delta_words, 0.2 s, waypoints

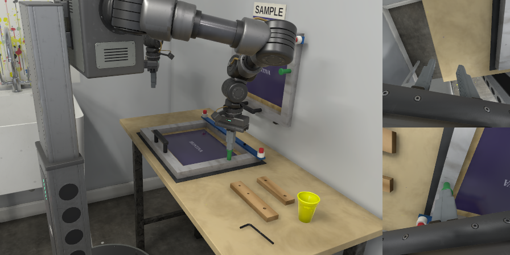R 156 523 1124, 0 100 0, -82 1 58, 0. L -167 431 1611, 0 100 0, 2 0 -100, 40. Base. Camera 602, 1 37 93, 100 -3 0

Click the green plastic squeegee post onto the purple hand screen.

R right 3 up 8 near 8 tipaway 0 open 40 L right 3 away 1 tipaway 0 B500500500
